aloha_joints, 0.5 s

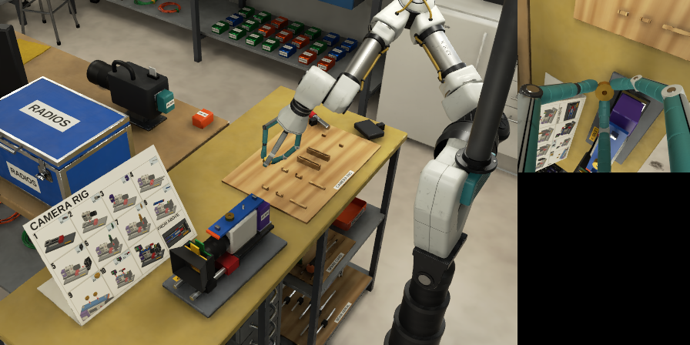R joints 126 30 -117 131 82 -59 -64, 523 12 218, 38 15 -91, -91 26 -33, 19, tips 0 -16 199, 15 7 199, -14 9 199. Torso joints 401. Base. Camera -245 1138 1300, 45 -63 -64, -81 -58 1
[2.194, 0.517, -2.045, 2.287, 1.436, -1.026, -1.120, 0.11, 0.000, -0.016, 0.199, 0.015, 0.007, 0.199, -0.014, 0.009, 0.199, 0.401, 0.000, 0.000, 0.000]

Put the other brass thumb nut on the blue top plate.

[2.112, 0.209, -1.859, 1.917, 1.865, -1.190, -2.056, 0.02, 0.000, -0.009, 0.198, 0.003, 0.003, 0.195, -0.004, 0.004, 0.196, 0.402, 0.000, 0.000, 0.000]
